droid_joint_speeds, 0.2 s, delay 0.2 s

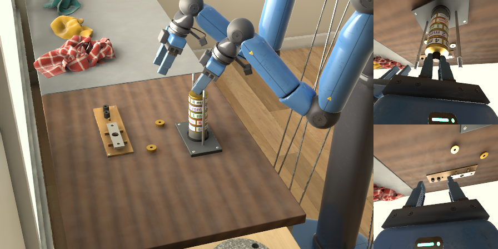R joints 5 3 131 1 -107 -1, 488 -250 174, 45 -3 -89, 6 100 0, 56. L joints -41 6 129 -5 -103 8, 424 -60 187, 44 -27 -85, 52 86 0, 19. Torso joints 755. Base. Camera 914 1334 1028, -26 -79 -55, -95 31 0

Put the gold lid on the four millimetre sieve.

[0.00, 0.00, 0.00, 0.00, 0.00, 0.00, 0.40, 0.00, -0.01, 0.01, 0.00, -0.01, 0.00, 0.60, 0.000, 0.000, 0.000, 0.00]
